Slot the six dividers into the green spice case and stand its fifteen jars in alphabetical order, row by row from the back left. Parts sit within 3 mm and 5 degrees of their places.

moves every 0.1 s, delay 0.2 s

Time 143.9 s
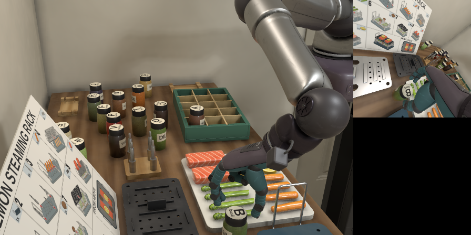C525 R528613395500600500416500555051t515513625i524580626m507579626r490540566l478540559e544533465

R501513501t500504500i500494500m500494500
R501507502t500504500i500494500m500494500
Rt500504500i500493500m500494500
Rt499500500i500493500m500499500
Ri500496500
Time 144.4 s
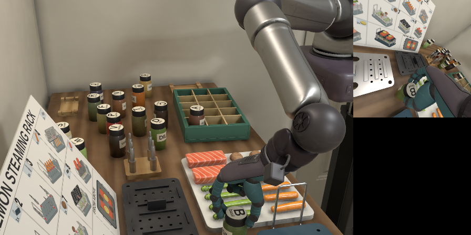C525 R528618395500600500416500555037t515519625i524571626m507572626r490540566l478540559e544535464

Rt500508499i499497499m499496499
R501500501t501514497i499496498m499493498r500500497l501500498
Rt501512498m500494498
R501497501t501513498i499495499m500494498r500500497l501500497
R501485503t501512498i499494499r500500497
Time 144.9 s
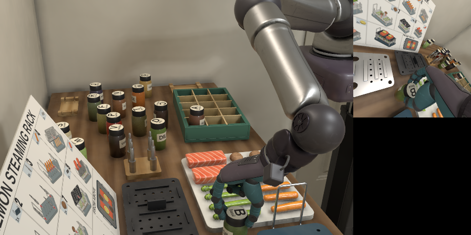C525 R528618395500600500416500555034t515520624i524568625m506570626r490540564l479540558e544535464

R500470505r500500497l500500498
R499453513r500500497l500500498e494474517
R498442523
R497443538500501500500t501514498m500493498r500501497l500501498
R495449551500502500500t501515497i499493498l500501498
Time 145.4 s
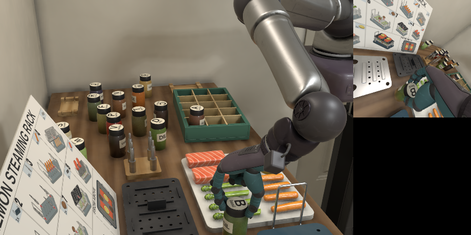C525 R528609397500600500416500555034t515520624i524568626m506570626r490540560l479540555e543528469

R494461562500503500500t501517496i499492498m500492497l500501498
R493472568500503500500r500501499l500501498e489463558
R493483573500503500500e494462559
R493491575501504499500r499501499e497466560
R493495576501504499500
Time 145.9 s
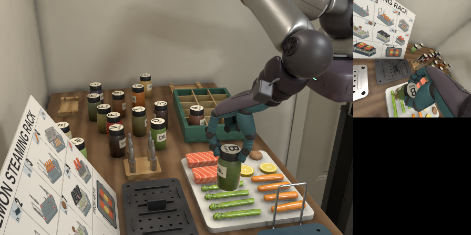C525 R525593418499600499418500557034t515520624i524568625m506570625r490541557l478541552e537513490

R493498576501504499500
R493498576500504500500t501516497r500502499
R493498577500504500500e508481564
R493498577500504500500e512483565
R493499576501504500500e516484564
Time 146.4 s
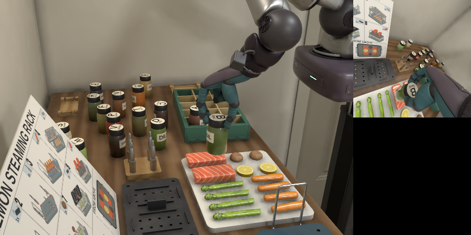C525 R522591447500600499421500561034t515520624i524568625m506570625r490543556l478542551e538502515

R493498576501504500500e522484563
R493499576e526485562
R493498576500503500500e531485562
R493498576500504500500e535486560
R493499576500504500500e540488557
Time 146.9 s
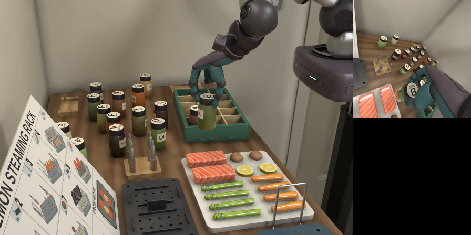C525 R518591477500600500424500565034t515520624i524568625m506570625r490543556l478542551e547496541

R493499576501504500500e543489553
R493499575501504500500e545491550
R493498573501504500500
R494498564500503500500
R496499552500502500500
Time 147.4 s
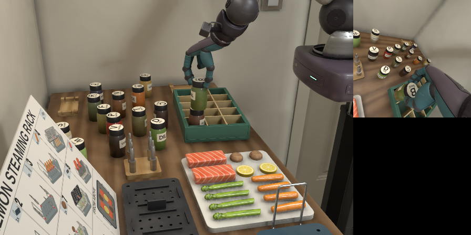C525 R515591507500600500428500569034t515520624i524568625m506570625r490543556l478542551e564492562

R498499533
hold
hold
R501499502
hold
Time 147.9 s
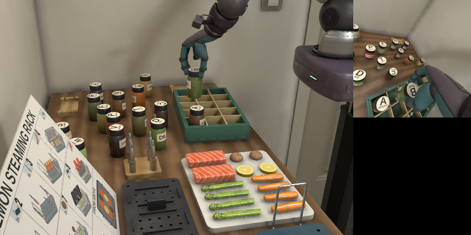C525 R513590523500600500429500571034t515520624i524568625m506570625r490543556l478542551e573490569

hold
R500510500
R499522499e481516502
R499538499501500499500e470526502
R499549499e463534501
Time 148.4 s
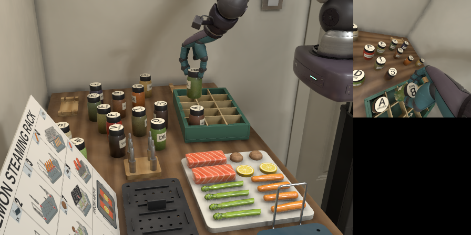C525 R513593524500600500429500571034t515520624i524568625m506570625r490543556l478542551e571492569

R500552500e464536500
R501548499e468534500
R502536500
R502524500
R502513500
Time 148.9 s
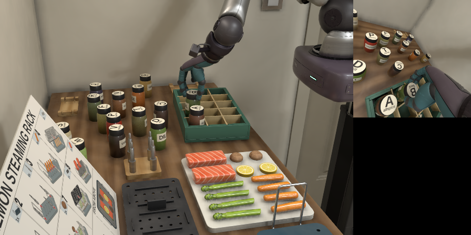C525 R513612523501600501429500571034t515520624i524568625m506570625r490543556l478542551e558505570

hold
hold
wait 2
R501500500t501508499i499496499m500496499
Rt501500500i500499500m500499500
R501499500t500498500i500502500m500502500
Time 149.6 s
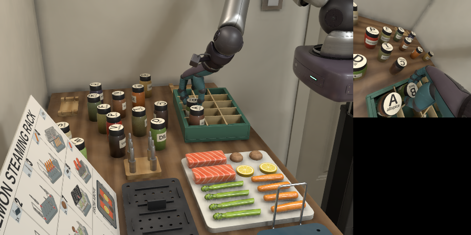C525 R513615523501600501429500571034t515520624i524568625m506570625r490543556l478542551e556507569

R501495500t500496500i500505500m500504500
R500484500t500491500i500514500m500511500r500499502l500499501
R498474500t500491500i500513500m500511500r500496503l501497503
R484471501t500496500r500499505l501498505e513484500
R468478501499500501500m500502500r500499503l500499503
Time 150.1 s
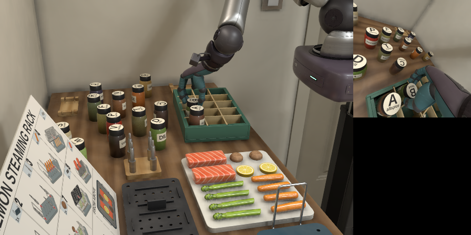C525 R513613524501600501429500571050t515513625i524577626m506578626r490542557l478541552e558504569

R452493502r500501505l500500502
R445507502t500501500l500501503
R449514502e477524495
R458514502r500500502l500500503
R474509502
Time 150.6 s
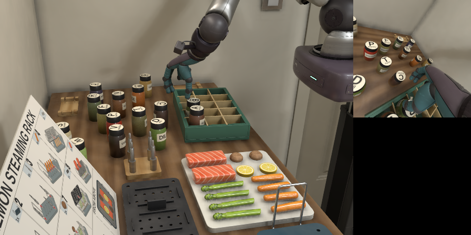C525 R498608524501600500429500571057t515511624i524583626m506582626r490541564l478540557e555506568

Rr500499501
Rr500499501l501500501
hold
hold
R499508500t500505500i500495500m500495500
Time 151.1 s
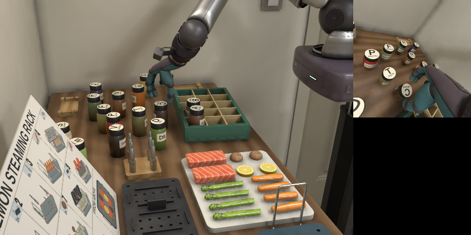C525 R489611525500600500429500571056t515511624i524583626m506582626r490540566l479539560e552510567

R498515501
R498519501t500505500i500495500m500495500
R500517501t500504500i500495500m500494500
R501512500t500504500i500495500m500494500
R501507500t500504500i500494500m500494500
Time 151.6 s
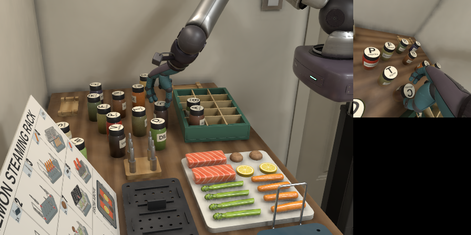C525 R488616525500600500429500571044t515517625i524577626m506576626r490540566l479539560e550513567

Rt500504500i500494500m500494500
Rt500499500i500494500m500494500
Rt500499500i500494500m500500499
Ri500494500
Rt500506499i499499499m500497499
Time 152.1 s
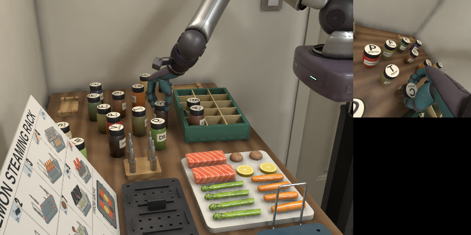C525 R488618525500600500429500571037t515517625i524568626m506569626r490540566l479539560e549514566

Rt501512498i499497499m500493499r500500498l500500498
R502498500t501510499m500494500r500500497
R502487500t501510499i499495499m500494499r500500497l501500497
R502473501t500512498m500494498r500500497e511485503
R505455503i499494499r500500497l501501497e521472505
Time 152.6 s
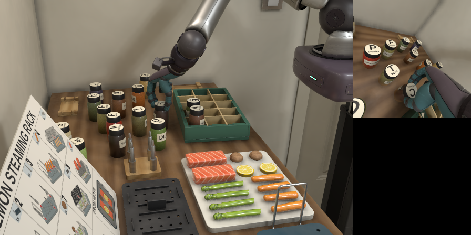C525 R488618525500600500429500571035t515518625i524568626m506569626r490540563l479539558e549514566

R511443506r500500497e531463507
R522440511t501514497i499493498m500492497r500500497l500500498e542457509
R533445517t501515497r500501497l500500498e550457511
R545459524500500500500t501517497i499492498m499491497l500500498e556461514
R551473529r500501498l500501498e558467515
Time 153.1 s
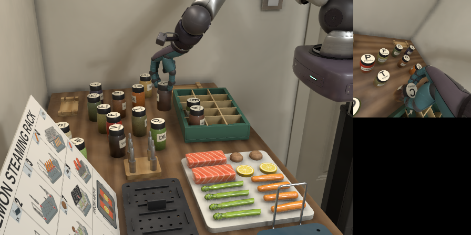C525 R493598528500600500429500571034t515519624i524567625m507568626r490540559l479540554e562500569

R549485527l500501498
R541491523m500491497r499501499
R527495514
hold
Rr500501499l500501499
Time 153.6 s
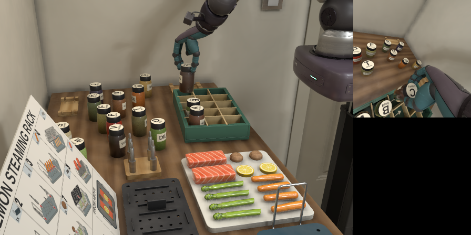C525 R510591538500600500429500571034t515519624i524567626m506568626r490542557l478541551e581489574

hold
hold
R501510500
R500522500501500499500
R499538500502500499500e469525506
